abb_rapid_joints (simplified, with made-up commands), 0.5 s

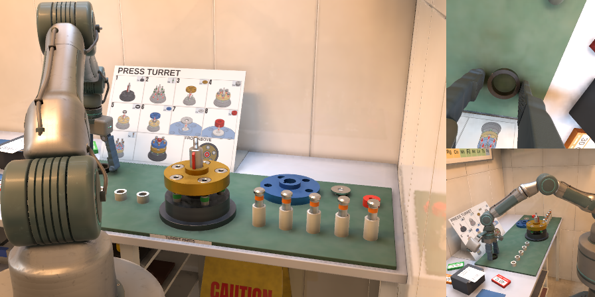R joints -42 55 68 6 55 23, 544 484 26, -2 9 -100, -27 96 10, 64. Torso joints 44. Base. Camera -405 -563 556, 80 50 -34, 53 -85 -1
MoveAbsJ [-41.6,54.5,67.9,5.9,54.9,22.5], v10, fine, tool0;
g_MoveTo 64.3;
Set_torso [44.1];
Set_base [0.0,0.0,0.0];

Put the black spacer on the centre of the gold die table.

MoveAbsJ [-41.4,53.7,68.0,5.8,55.7,22.5], v10, fine, tool0;
g_MoveTo 46.8;
Set_base [0.1,0.0,0.0];
